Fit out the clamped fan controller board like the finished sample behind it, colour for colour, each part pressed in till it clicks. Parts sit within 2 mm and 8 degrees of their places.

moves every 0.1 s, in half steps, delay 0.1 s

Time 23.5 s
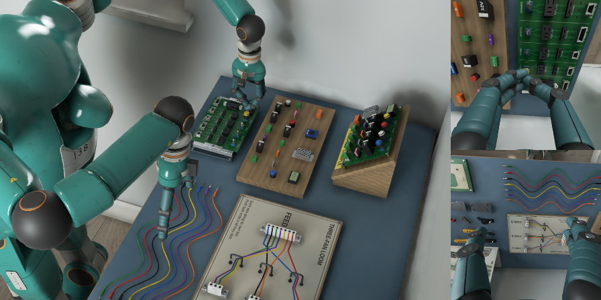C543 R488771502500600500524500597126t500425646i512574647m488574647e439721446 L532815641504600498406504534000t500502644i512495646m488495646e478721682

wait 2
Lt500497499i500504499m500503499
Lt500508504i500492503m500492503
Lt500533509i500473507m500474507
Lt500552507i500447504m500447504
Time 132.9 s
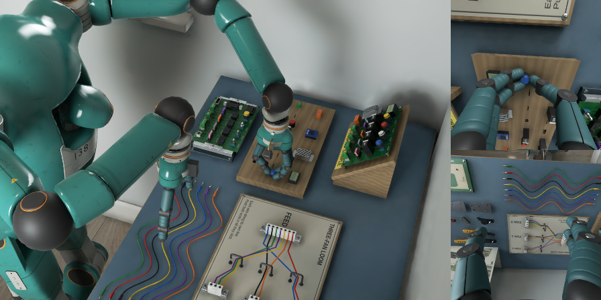C543 R488771502500600500524500597126t500425646i512574647m488574647e439722446 L547827588505600498406505533005t500512645i512488647m488492647e502734640

L486480515i500507497m500506497
L473480530499500502500i500508497
L458482547t500492497
L447482562499500502500
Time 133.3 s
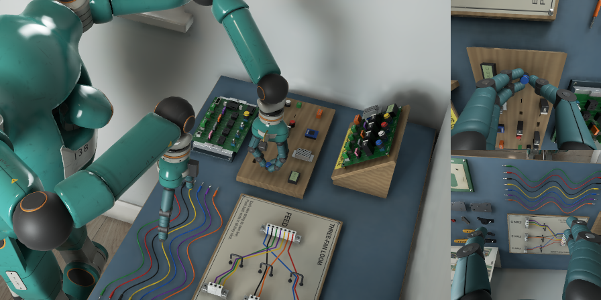C543 R488771502500600500524500597126t500425646i512574647m488574647e439722446 L543823592504600497406505533005t500512646i512489647m488492646e501731645

L440482569e468462574
L438484570499500502500t500491496
L441490565
L449496556499500502500i500508497
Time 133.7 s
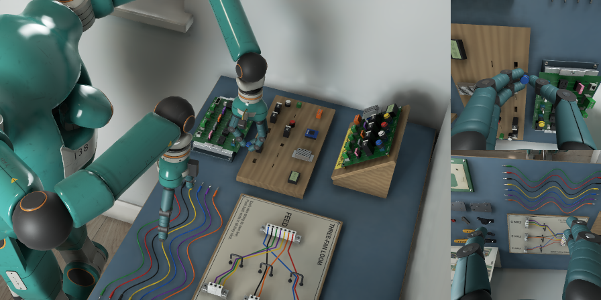C543 R488771502500600500524500597126t500425646i512574647m488574647e439722446 L530819607504600496406505533005t500512645i512489647m488492646e494723661

L463502543m500506497
L476506528499500502500
L487506513
L495504504t500491496i500509496m500507497
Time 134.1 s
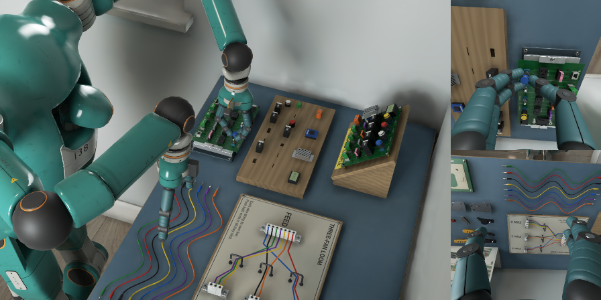C543 R488771502500600500524500597126t500425646i512574647m488574647e439722446 L523820615504600496406505533004t500512645i512489647m488492646e487722672

Lt500490496
hold
hold
L500502500502500501500
L500506500503500502500
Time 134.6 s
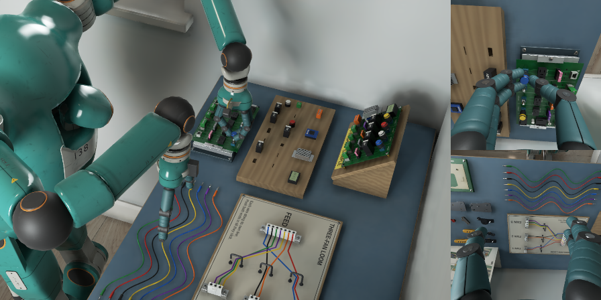C543 R488771502500600500524500597126t500425646i512574647m488574647e439722446 L522820615503600496406505533004t500512645i512489646m488492646e487722672

L500508500
L500506500
L500506500
L500506500
